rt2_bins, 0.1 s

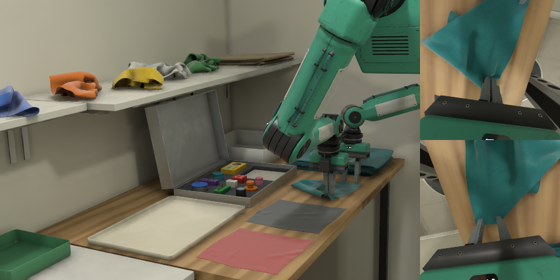R 280 -344 21, 0 7 -100, 100 -4 0, 30. L 294 -173 28, 1 -10 -99, -100 2 -1, 2. Base. Camera -279 1518 585, 50 -84 -21, -87 -50 -4

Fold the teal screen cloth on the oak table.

0 127 128 127 129 129 128 185 128 128 128 128 128 128 255 128 128 128
